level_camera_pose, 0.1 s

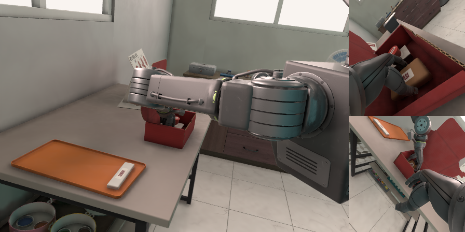R 260 357 1003, 0 100 0, -100 0 1, 55, tips 13 6 105, 17 73 105, 3 73 105, -10 73 102, -23 73 92. L 27 436 1005, 0 100 0, -26 0 -97, 54, tips 13 -6 105, 20 -72 105, 5 -73 105, -8 -36 47, -18 -35 43. Base. Camera 1261, 4 34 94, 99 -12 0
R565589501500600500400500501055t500500500i500500500m500500500r500500500l500500500 L507609501500600500474500403054t500500500i500500500m500500500r500500500l500500500 B500500500

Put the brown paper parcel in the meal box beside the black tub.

R565589501500600499400500501055l500502500 L507609501500600500474500403039t500494500i500503500m500502500r500501501
